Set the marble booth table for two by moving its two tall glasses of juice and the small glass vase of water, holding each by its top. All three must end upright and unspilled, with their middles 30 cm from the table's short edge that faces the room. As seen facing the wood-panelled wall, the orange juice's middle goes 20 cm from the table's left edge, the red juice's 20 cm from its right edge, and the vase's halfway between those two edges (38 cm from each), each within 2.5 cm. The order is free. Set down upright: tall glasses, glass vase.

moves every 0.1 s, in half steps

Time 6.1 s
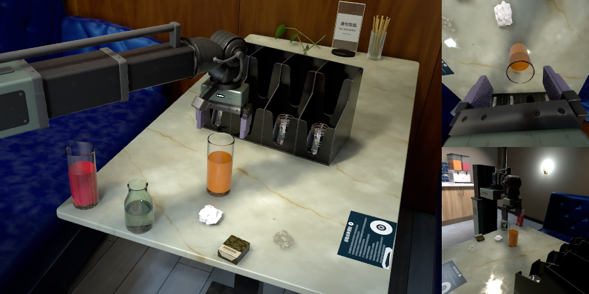C531 R512642509500600500407500537094e492594494

R502500521
R500500510
hold
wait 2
R500504500
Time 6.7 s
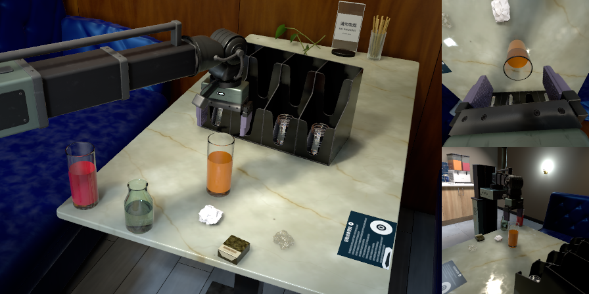C531 R512642511500600500407500537094e492594496

R500518500e500518500
R500534500e500534500
R500548500e500542500
R500554500e500544500
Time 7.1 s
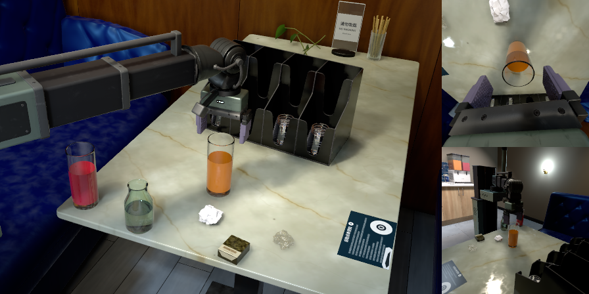C531 R512649511500600500407500537094e492600496

R500554500e500544500
R500550500e500544500
R500536500e500536500
hold
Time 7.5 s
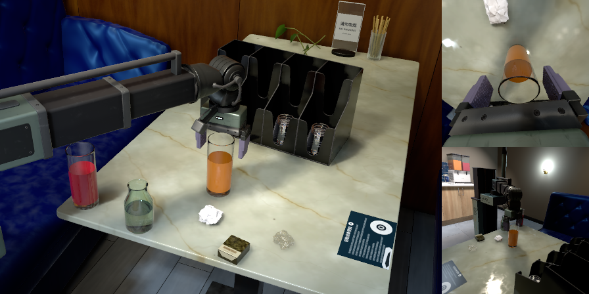C531 R512658511500600500407500537094e492609496

R500502500
hold
hold
R496500507
R493500513500500500460
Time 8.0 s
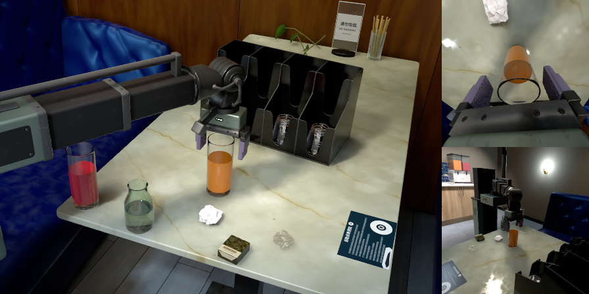C531 R511658512500600500407500537094e492610497

R496500509500500500460
R500500502500500500460
R500500500500500500460
R500500500500500500460
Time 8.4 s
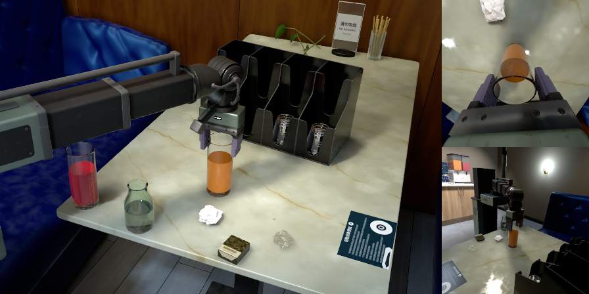C531 R511658513500600500407500537063e491610498

R500500500500500500460
R500500500500500500490
R500500500500500500490
R500500500500500500490
